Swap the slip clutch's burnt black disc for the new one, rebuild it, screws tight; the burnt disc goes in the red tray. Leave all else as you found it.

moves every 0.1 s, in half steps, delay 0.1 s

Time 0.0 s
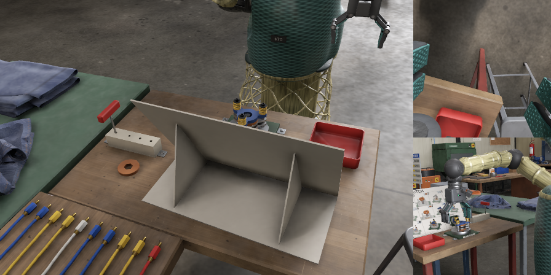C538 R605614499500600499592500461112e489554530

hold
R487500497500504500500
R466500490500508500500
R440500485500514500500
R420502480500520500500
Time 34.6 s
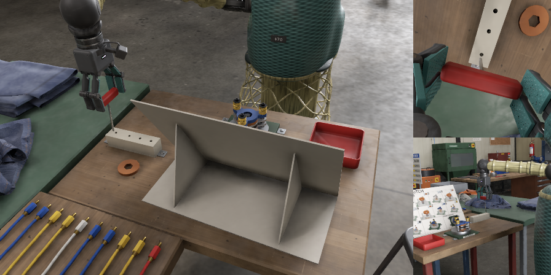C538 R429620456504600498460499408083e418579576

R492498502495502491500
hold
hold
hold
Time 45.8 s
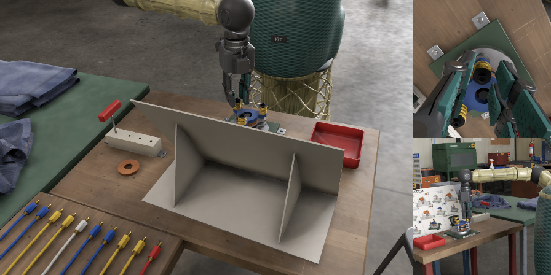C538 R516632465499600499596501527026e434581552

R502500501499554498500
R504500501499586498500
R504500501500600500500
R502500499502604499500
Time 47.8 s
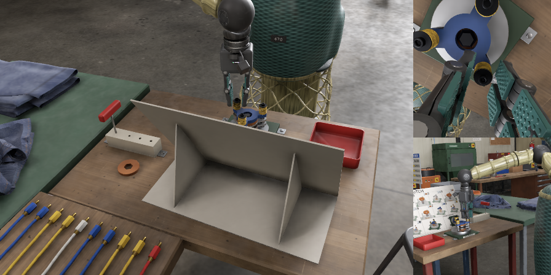C538 R516632465500600500406500534027e449546560

R500498500500610500500
R499500498500608500500
R500500500500608500500
R500498500500608500500
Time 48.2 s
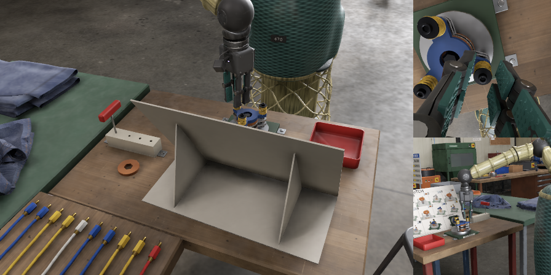C538 R516632465501600500462500592026e458536562

R500498500498610501500
R500498500499610502500
R500498500500608500500
R500498500500608500500
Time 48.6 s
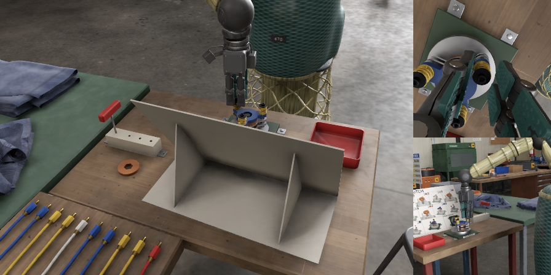C538 R516632465500600499543501590026e470526565

R498498501500588500500e549470505
R502498499500544500500
R500500500
R498500501500500500500
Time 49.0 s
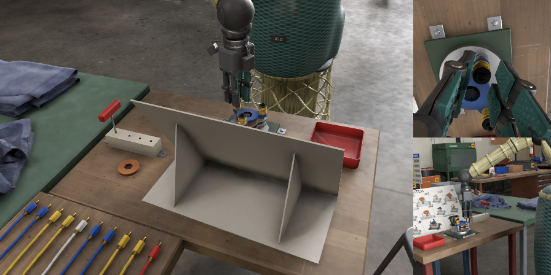C538 R516632465500600499575500566027e477522565

R500498500500500500474
R502500499
hold
hold
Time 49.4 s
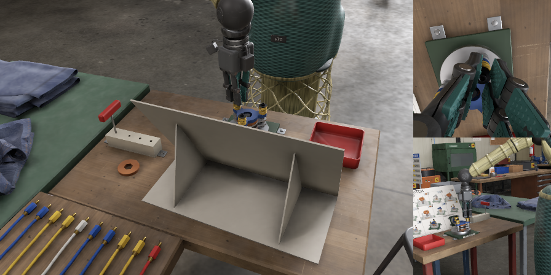C538 R516632465500600499575500566000e477522565

hold
hold
R500502500500478500500
R502502499500434500500
R500502500500402500500
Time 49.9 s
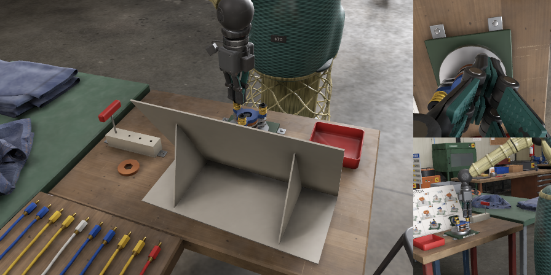C538 R516632465500600499566500575000e473524565

R500502500500392500500
R502502499500390500500
R502502501500390500500
R502502499500390500500
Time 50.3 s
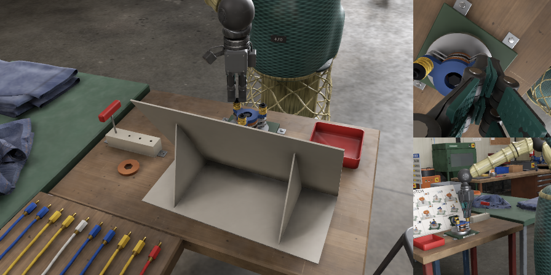C538 R516632465499600499490501600000e460534563

R502502499501390498500
R502502499501390498500
R502502501500390500500
R502502501500392500500
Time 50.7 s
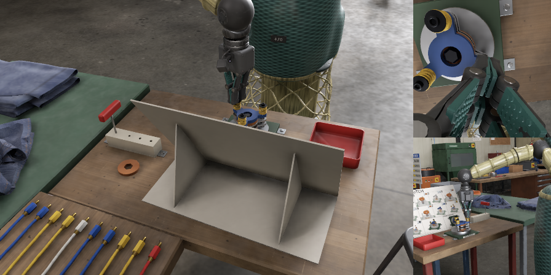C538 R516631465500600499420500560000e450545561

R502502501500390500500
R502502501502392499500
R502502501502394499500
R502502501500396500500
